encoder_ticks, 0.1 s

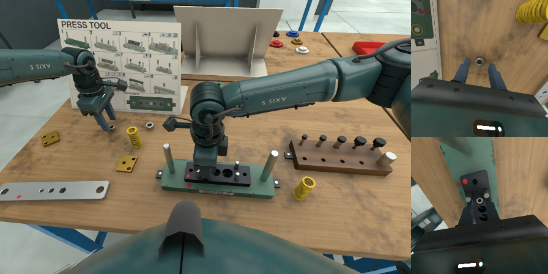R joints 91 22 -103 109 -94 78 8, 379 -34 905, 0 0 -100, 98 -18 0, 26. L joints 98 28 -126 58 -65 68 -78, 596 271 888, 0 0 -100, -98 18 0, 42. Torso joints 401. Base. Head -5 48. Camera 108 -7 1327, 67 -6 -74, -9 -100 0
3080,2297,881,3288,983,2937,2134,26,3162,2367,616,2703,1303,2818,1163,42,401,0,0,2048,1991,2593

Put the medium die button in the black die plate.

3107,2302,906,3298,1017,2962,2133,66,3144,2363,617,2695,1299,2806,1161,42,401,0,0,2048,1991,2593
